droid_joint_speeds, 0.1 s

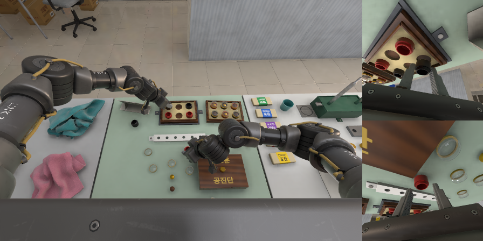R joints 45 25 -86 114 -50 -58 100, 397 -34 42, 36 35 -87, -71 71 0, 46. L joints 75 15 -115 69 -28 -5 92, 644 69 49, 32 -39 -86, 78 63 0, 34. Torso joints 841. Base. Head 0 58. Camera 119 0 722, 53 0 -85, 0 -100 0

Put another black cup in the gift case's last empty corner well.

[-0.09, 0.01, -0.06, -0.11, 0.31, 0.01, -0.31, 0.58, -0.09, -0.01, 0.00, -0.08, 0.06, 0.00, -0.06, 0.71, 0.000, 0.000, 0.000, 0.00, 0.00, 0.00]
